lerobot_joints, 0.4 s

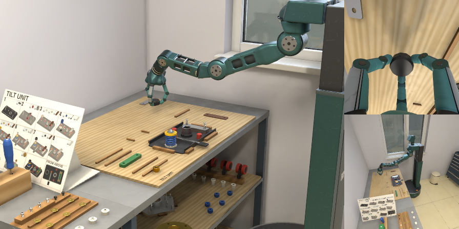R joints -5 59 43 -19 -62 -150, 733 25 852, 7 0 -100, -93 36 -7, 44, tips 0 -31 152, 27 15 152, -26 15 152. Torso joints 573. Base. Camera -613 2077 1629, 49 -81 -33, -85 -52 0
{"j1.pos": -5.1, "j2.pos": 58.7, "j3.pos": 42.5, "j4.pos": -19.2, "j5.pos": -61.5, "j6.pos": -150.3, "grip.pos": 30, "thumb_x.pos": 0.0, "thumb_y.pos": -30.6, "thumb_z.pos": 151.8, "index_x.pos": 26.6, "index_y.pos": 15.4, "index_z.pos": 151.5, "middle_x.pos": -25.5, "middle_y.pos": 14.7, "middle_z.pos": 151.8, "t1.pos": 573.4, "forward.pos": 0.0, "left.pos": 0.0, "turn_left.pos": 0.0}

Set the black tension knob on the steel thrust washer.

{"j1.pos": -5.1, "j2.pos": 58.9, "j3.pos": 42.5, "j4.pos": -19.1, "j5.pos": -61.7, "j6.pos": -150.4, "grip.pos": 20, "thumb_x.pos": 0.0, "thumb_y.pos": -1.7, "thumb_z.pos": 138.1, "index_x.pos": -7.7, "index_y.pos": -4.2, "index_z.pos": 130.0, "middle_x.pos": 9.8, "middle_y.pos": -5.9, "middle_z.pos": 129.2, "t1.pos": 613.7, "forward.pos": 0.0, "left.pos": 0.0, "turn_left.pos": 0.0}
